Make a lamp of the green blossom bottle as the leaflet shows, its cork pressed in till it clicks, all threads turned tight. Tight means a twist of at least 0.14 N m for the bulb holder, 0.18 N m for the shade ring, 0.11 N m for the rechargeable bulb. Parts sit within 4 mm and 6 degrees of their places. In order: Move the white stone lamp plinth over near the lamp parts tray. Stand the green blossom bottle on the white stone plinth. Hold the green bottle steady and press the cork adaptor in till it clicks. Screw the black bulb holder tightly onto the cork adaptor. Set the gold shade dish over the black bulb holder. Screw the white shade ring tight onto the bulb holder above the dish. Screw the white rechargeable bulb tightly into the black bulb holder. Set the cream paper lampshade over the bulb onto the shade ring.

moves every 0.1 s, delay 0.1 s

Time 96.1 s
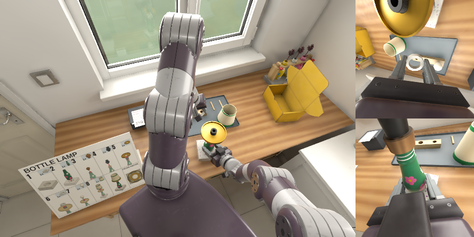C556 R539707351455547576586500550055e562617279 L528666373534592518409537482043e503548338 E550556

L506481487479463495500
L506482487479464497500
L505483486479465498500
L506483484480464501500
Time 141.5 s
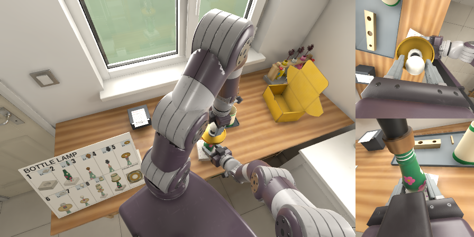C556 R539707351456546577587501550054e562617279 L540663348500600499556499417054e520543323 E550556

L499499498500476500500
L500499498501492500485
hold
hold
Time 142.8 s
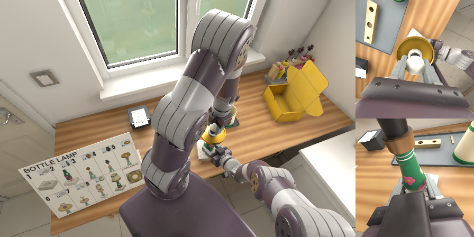C556 R539707351456547577587500550054e562617279 L540663348500600500534500406043e520543323 E550556

L500499498500550500500
L500499498500551500500
L500499498500551500500
L499499498500550500500
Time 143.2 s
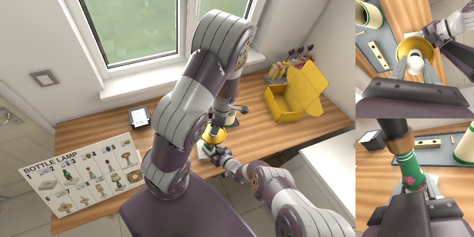C556 R539707351456546577587500550054e562617279 L540663348500600500450500414043e520543322 E550556

L499499498500550500500
L500499498500551501500
L500499499500551501500
L499499499500551501500
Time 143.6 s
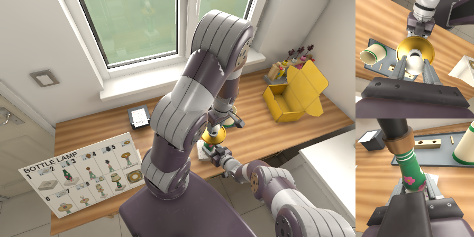C556 R539707351456546577587500550054e562617279 L540663348500600500407500464043e520544323 E550556

L499499498500551501500
L499499498500550501500
L499499498500550501500
L499499498501551501500
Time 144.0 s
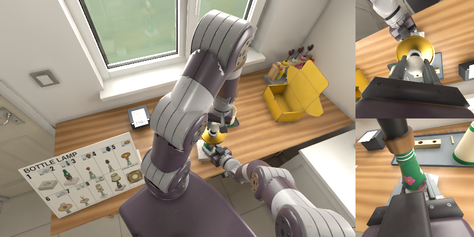C556 R539707351456547577587500550054e562617279 L540663348501600500408501540043e519544323 E550556

L499499499501551501500
L499499499501551501500
L499499499501551501500
L499499499501551501500
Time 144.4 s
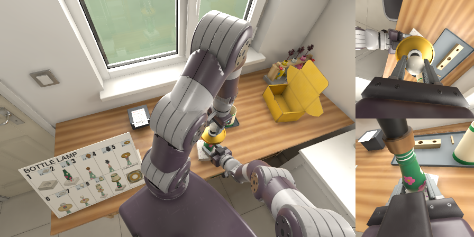C556 R539707351456547577587500550054e562617279 L540663348501600499463501593042e519544323 E550556

L500499499501550501500
L500499499501550501500
L499499499501551500500
L499499499501551500500
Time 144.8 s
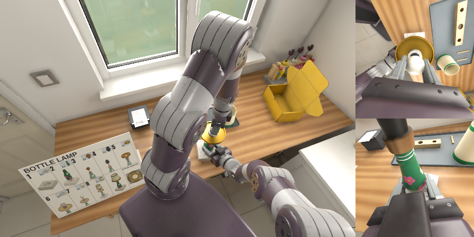C556 R539707351456547576587500550054e562617279 L540663348500600499538501592042e519544323 E550556

L500499499501550500500
L500499499501550500500
L500499498501551500500
L500499498501551500500
